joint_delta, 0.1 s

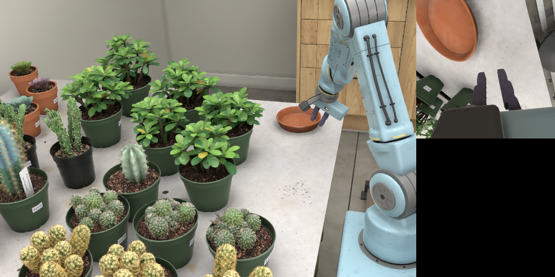R joints 43 23 -25 122 42 35 -7, 307 -387 85, 32 -13 -94, -88 33 -35, 20. Torso joints 390. Camera 147 969 848, 31 -80 -52, -95 -31 -8

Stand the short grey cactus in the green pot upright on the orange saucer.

R426446480565471465569500
